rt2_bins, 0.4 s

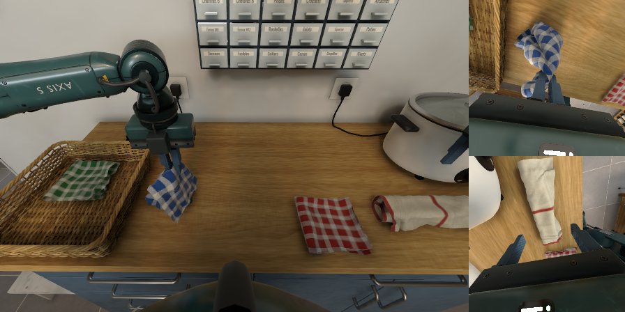R 388 -479 1055, 1 1 -100, -100 1 -1, 91. L 414 132 1052, 0 1 -100, 5 -100 -1, 8. Base. Head 0 42. Camera 113 0 1358, 74 0 -67, 0 -100 0

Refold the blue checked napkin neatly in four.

0 128 128 128 128 128 128 45 128 107 117 128 128 128 237 128 128 128 128 128
